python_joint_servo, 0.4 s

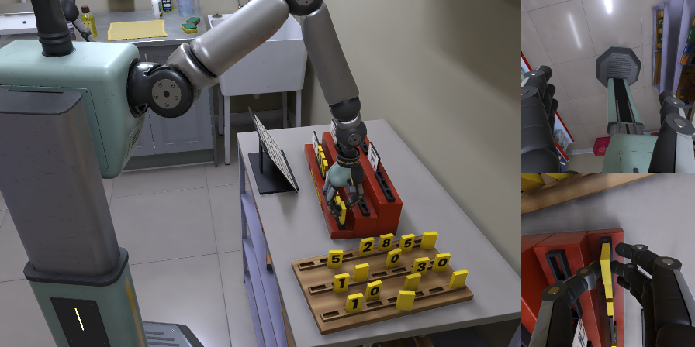R joints -14 133 -76 114 3 17 0, 138 -652 98, -1 0 -100, -18 98 0, 6, tips 0 -15 145, 23 18 147, 0 9 146, -23 18 147. L joints 156 33 -115 122 -75 53 -97, 382 150 433, 0 0 -100, 0 -100 0, 126, tips 0 76 145, 23 -74 147, 0 -74 147, -23 -74 147. Torso joints 795. Base. Camera -849 -524 890, 82 8 -57, 9 -100 0
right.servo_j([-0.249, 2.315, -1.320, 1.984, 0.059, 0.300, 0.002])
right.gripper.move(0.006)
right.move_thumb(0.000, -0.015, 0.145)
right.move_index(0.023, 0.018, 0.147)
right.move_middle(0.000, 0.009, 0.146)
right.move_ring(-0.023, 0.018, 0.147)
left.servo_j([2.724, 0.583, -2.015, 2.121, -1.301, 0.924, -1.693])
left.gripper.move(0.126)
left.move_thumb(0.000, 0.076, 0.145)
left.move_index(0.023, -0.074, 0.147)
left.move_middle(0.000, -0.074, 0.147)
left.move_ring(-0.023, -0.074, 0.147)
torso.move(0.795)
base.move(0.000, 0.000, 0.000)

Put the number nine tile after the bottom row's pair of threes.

right.servo_j([-0.254, 2.293, -1.315, 1.975, 0.055, 0.287, 0.000])
right.gripper.move(0.000)
right.move_thumb(0.000, -0.009, 0.143)
right.move_middle(0.000, 0.000, 0.142)
